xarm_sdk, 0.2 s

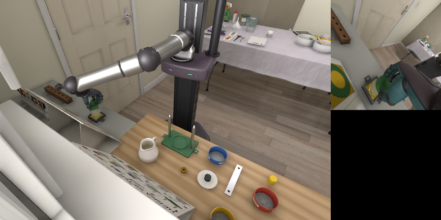R 477 -363 96, 0 -1 -100, -96 -27 0, 45, tips 15 17 124, 21 76 125, 4 77 125, -13 70 122, -28 73 109. Base. Camera 1053 343 771, -69 -31 -66, -41 91 0
arm.set_servo_cartesian([477.1, -363.1, 96.4, -179.9, -0.7, -74.4])
arm.set_gripper_position(396)
arm.move_thumb(14.8, 17.0, 124.3)
arm.move_index(21.3, 76.3, 125.1)
arm.move_middle(3.6, 77.1, 125.2)
arm.move_ring(-12.7, 70.4, 121.9)
arm.move_little(-27.5, 72.8, 109.3)
base.move(0.0, 0.0, 0.0)

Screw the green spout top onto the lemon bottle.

arm.set_servo_cartesian([474.9, -363.7, 95.7, -180.1, -0.2, -95.9])
arm.set_gripper_position(264)
arm.move_thumb(19.3, 51.9, 114.2)
arm.move_index(20.3, 56.0, 120.5)
arm.move_middle(4.3, 64.9, 122.2)
arm.move_little(-27.5, 72.7, 109.3)
base.move(0.1, 0.0, 0.0)
